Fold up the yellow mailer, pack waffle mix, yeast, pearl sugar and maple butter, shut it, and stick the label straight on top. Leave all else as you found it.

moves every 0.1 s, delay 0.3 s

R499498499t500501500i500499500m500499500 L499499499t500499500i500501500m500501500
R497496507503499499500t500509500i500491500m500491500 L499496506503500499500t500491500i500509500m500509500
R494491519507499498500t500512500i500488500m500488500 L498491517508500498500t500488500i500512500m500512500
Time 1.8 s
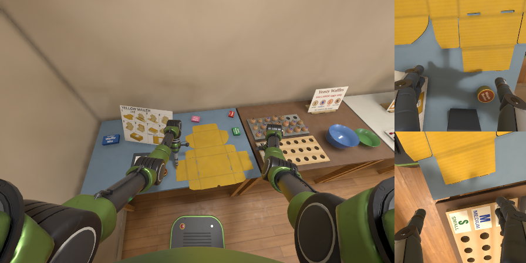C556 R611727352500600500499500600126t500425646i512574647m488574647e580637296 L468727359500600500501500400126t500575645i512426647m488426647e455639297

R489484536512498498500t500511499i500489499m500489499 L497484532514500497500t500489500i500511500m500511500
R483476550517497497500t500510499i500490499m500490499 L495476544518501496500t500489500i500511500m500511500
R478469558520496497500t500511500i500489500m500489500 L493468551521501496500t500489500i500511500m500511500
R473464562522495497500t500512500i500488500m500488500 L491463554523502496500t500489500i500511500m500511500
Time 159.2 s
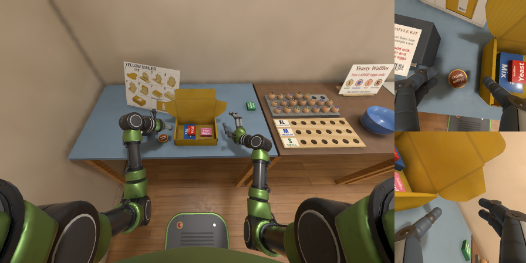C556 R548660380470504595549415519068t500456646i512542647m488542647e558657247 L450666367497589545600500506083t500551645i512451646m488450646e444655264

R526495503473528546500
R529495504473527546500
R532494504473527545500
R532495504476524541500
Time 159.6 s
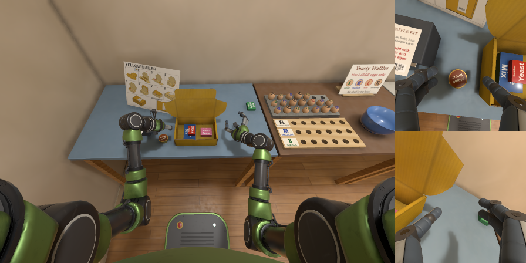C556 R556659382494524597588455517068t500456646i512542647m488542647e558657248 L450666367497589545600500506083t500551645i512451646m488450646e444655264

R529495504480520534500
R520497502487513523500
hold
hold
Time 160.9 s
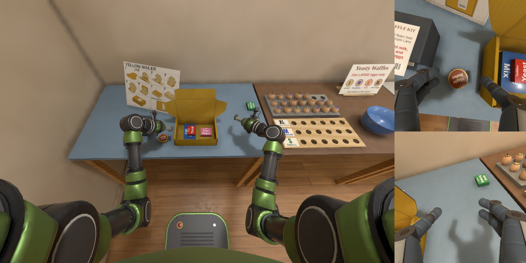C556 R568658383502554584599511490068t500456646i512542647m488542647e561656256 L450670367497589545600500506075t500547645i512455646m488455646e444655263

L500531498t500495500i500505500m500505500
L500525499t500495500i500505500m500505500
L500516499t500495500i500505500m500505500
L500509499t500495500i500505500m500505500
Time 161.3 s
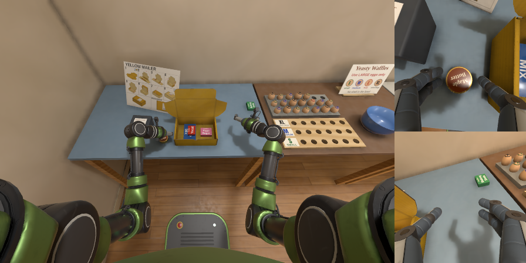C556 R568658383502554584599511490068t500456646i512542647m488542647e561656256 L450682367497589545600500506063t500541645i512461646m488460646e444656259

L500503499t500495500i500505500m500505500
Lt500501500i500505500m500500501
Lt500498500i500501500m500501500
Lt500494499i500503499m500504499
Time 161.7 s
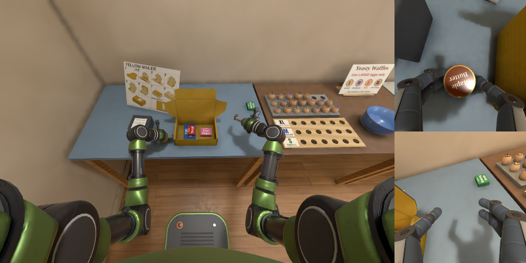C556 R568658384502554584599511490068t500456646i512542647m488542647e561656256 L450688367497589545600500506052t500535645i512467646m488465646e445656257

Lt500490498i500505499m500507498
Li500506499m500507499
L500497499m500507499
L500485499t500491499i500507499
L501469499
L507450501500501500500
L517439502500504500500
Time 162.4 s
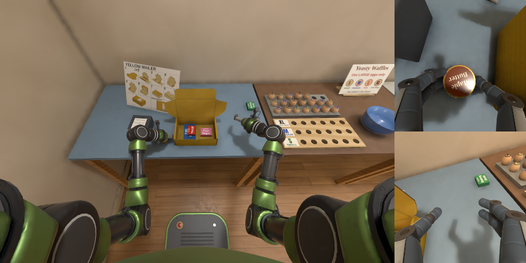C556 R568658383502554584599511490068t500456646i512542647m488542647e561656256 L450687367497589545600500506051t500534645i512468646m488465646e445656257

L536441504500509500500
L554450506500514500500
L569466508500519500500
L577478510500522500500
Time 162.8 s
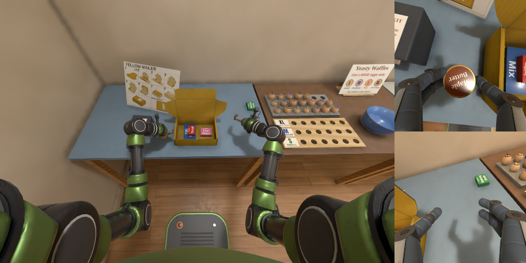C556 R568658384502554584599511490068t500456646i512542647m488542647e561656256 L454671368499589545600500503051t500534645i512468646m488465646e445655263

L582488510500524500500
L583493510500525500500
L584495510500524499500
L583496510500523499500
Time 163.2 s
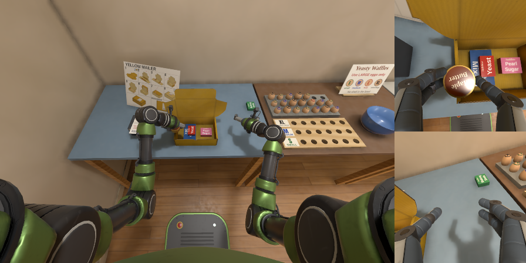C556 R568658383502554584599511490068t500456646i512542647m488542647e561656256 L477662371508589545598501481051t500534645i512468646m488465646e449652273

L574496509500518499500
L562497507500514499500
L541497504
hold
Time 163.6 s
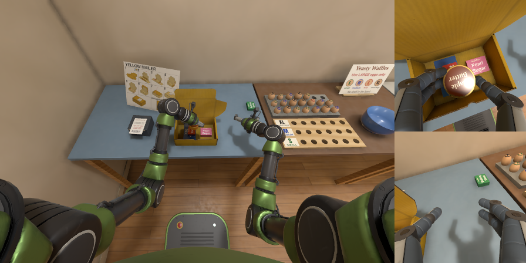C556 R568658383502554584599511490068t500456646i512542647m488542647e561656256 L500661374518589541592500460051t500534645i512468646m488465646e455649281

hold
hold
hold
hold
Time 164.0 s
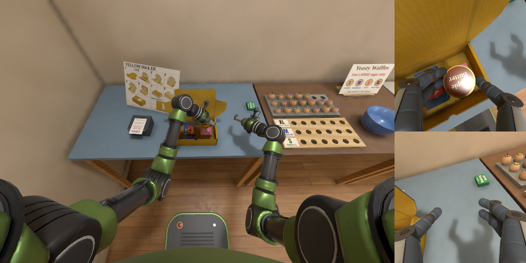C556 R568658383502554584599511490068t500456646i512542647m488542647e561656256 L513661376522589539587500452051t500534645i512468646m488465646e461645286

hold
L499509499
L499520500500501500500
L499533500
L499539500
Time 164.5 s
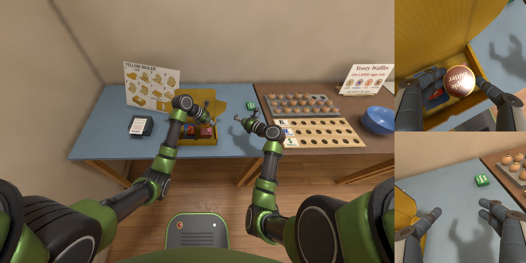C556 R568658383502554584599511490068t500456646i512542647m488542647e561656256 L514661376522589540587500451051t500534645i512468646m488465646e461645287

L499539499
L499535499
L499530499
L499524499
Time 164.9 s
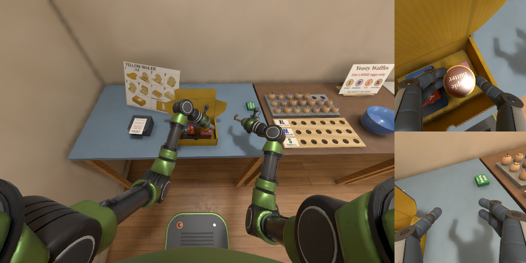C556 R568658383502554584599511490068t500456646i512542647m488542647e561656256 L514672376523589539587500451051t500534645i512468646m488465646e460646284

L499515499
hold
hold
hold
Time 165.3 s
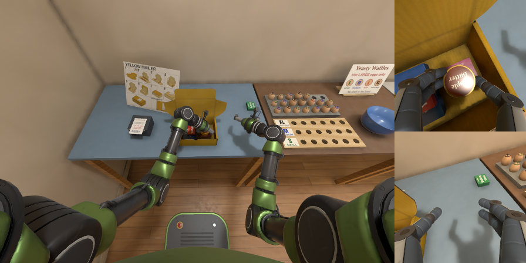C556 R568658383502554584599511490068t500456646i512542647m488542647e561656256 L513681376523589539587500451051t500534645i512468646m488465646e459647282

hold
R493494499504492500500t500504500i500496500m500496500 L500489499t500494499i500505499m500506499
R486490499508482500500t500512500i500488500m500488500 L499478499t500498500i500502500m500502500
R481486499512471500500t500512500i500488500m500488500 L499462499501500500500t500501500i500499500m500499500
R478484500515462499500t500501500i500499500m500499500 L495450499502501499500t500502500i500498500m500498500
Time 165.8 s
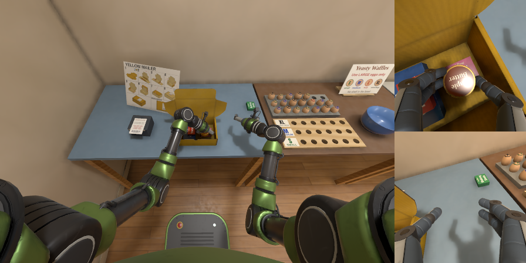C556 R568658383501553585599511492067t500457646i512541647m488541647e561656256 L513681376522589539587500451051t500534645i512468646m488465646e459648282

R477483500518457499500t500505499i500496500m500496500 L485440500507502495500t500503500i500496500m500497500
R477482501519455500500i500496500m500496500 L472436501512503492500t500504500i500495500m500496500
R477481500518459500500t500503500i500498500m500497500 L454444502517505488500t500507500i500492500m500494500
R478482500515466500500t500506499i500495499m500495499 L438455503521506485500
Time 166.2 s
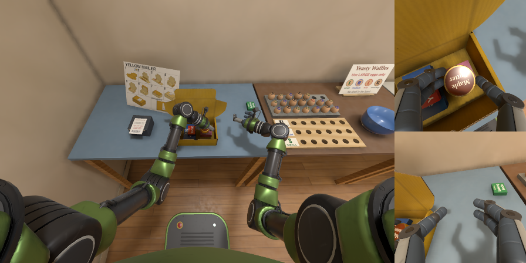C556 R562654384476543587597510522051t500465646i512533647m488533647e563656260 L513670376523588540587500450055t500536645i512466646m488464646e460647283

R484486499510477500500t500501500i500498500m500498500 L426471505523507483500
Rt500504499i500496499m500496499 L419483505525507482500
Rt500499500i500500501m500501500 L416490506526507481500t500501500
R498498499m500501500 L415494506526507482500
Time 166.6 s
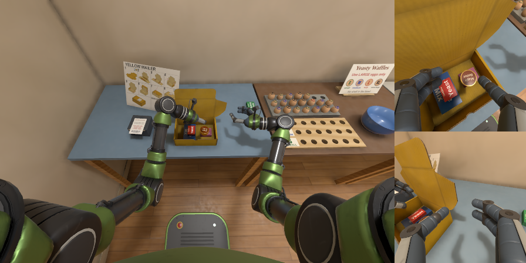C556 R554649384440528575579502562040t500472645i512529646m488528646e569652273 L499653377536576554584498446067t500543645i512459646m488458646e453648281

Rt500498501 L415496507525507483500
L417496507523506484500
Ri500500499 L426496507519505487500
L439496506514503490500
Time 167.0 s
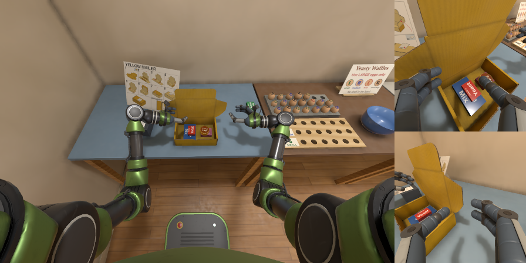C556 R553647384435526571574500567040t500471645i512528647m488528646e571650277 L471649381556547568578498437069t500544645i512458646m488458646e441652273

L459497503
hold
hold
L498499500501500500500
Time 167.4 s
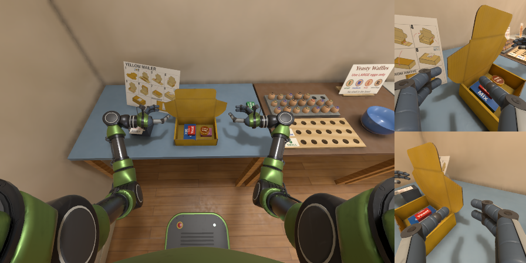C556 R553647384435526571574500567040t500471646i512528646m488528646e571650277 L450647383564527572575500434069t500544645i512458646m488458646e433650276

hold
L500499499
L500499499
hold
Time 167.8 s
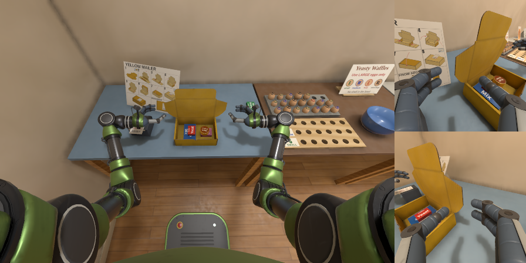C556 R553647384435526572574500567040t500471646i512528646m488528646e571650277 L448647383564526572575500434069t500544645i512458646m488458646e432650276

R499499498 L501499499
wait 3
R496499510 L503499510t500496500i500504500m500504500
R493499522500499500500 L506499521t500488500i500512500m500512500
R487499535 L511499533t500488500i500512500m500512500
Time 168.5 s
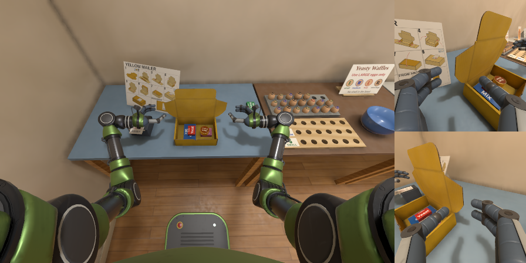C556 R552647383435526572574500567040t500471646i512528646m488528646e571650276 L448647383564526572575500434069t500544645i512458646m488458646e432650276

R482500540 L517499538t500492500i500507500m500507500
R476500533 L523499532i500503500m500503500
R471499521 L528499521t500497500i500503500m500503500
R471499509 L528499509500499500500i500501500m500502500
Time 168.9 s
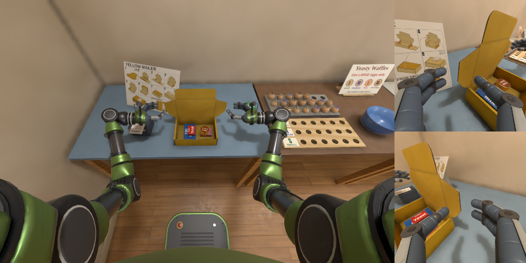C556 R549647392434526571573500568040t500471646i512528646m488528646e571647284 L451647391564526572575500434047t500532645i512469646m488468646e431647283

R475498502 L525498502t500494499i500504500m500504500
R483498499 L517498499t500499500i500501500m500501500
R491499500 Lt500496499i500504499m500503499
R496500500 L504500500t500501500i500501500m500501500
